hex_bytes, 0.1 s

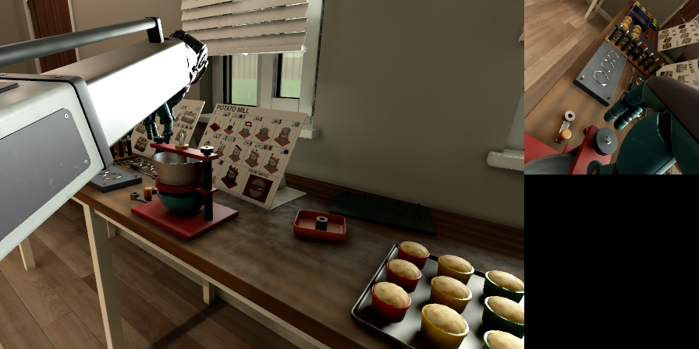R -263 132 707, 0 100 1, -77 -1 63, 48, tips 15 15 122, 23 79 123, 6 79 123, -9 32 78, -18 32 70. Base. Camera 331, 1 30 95, 100 -4 0

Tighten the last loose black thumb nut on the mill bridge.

8008008008008008008107FF80C8008027E68008007DA7FF800800800800800800800800800
